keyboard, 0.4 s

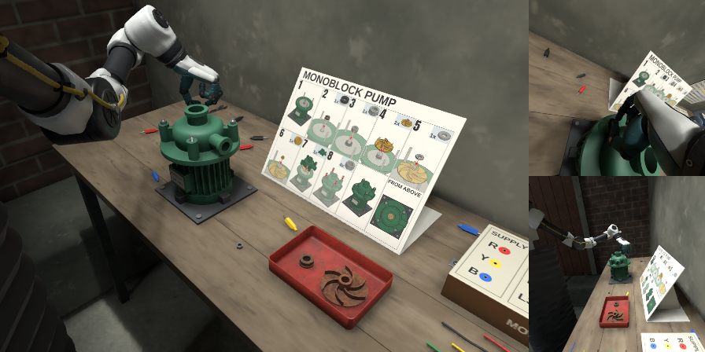R -152 396 872, 0 100 -8, 94 3 35, 2, tips 19 34 106, 18 58 108, 7 45 63, -10 43 56, -22 42 51. Base. Camera 592, -1 57 82, 100 1 0

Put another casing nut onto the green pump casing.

> d1 q34 j3 z8 thumb 1 -13 5 index -2 14 5
